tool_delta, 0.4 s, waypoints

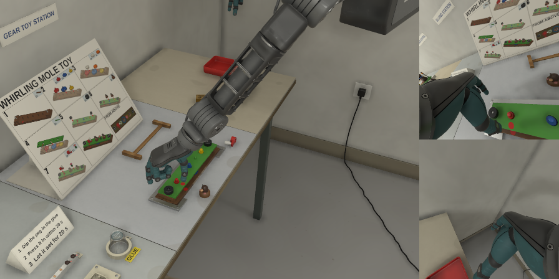R 95 662 1745, -20 95 -25, -13 22 97, 72, tips 15 -12 123, 16 105 124, 6 44 75, -10 40 66. L -103 798 908, 0 100 2, 99 0 13, 48, tips 15 -4 124, 15 -91 125, 6 -43 74, -10 -40 66. Base. Camera 862, 1 59 80, 100 -1 0

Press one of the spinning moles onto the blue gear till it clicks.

R500500500500500500499t500500500i500500500m500500500r500500500 L533499492502516498474t500482500i500520500m500500499r500500499 B500500500
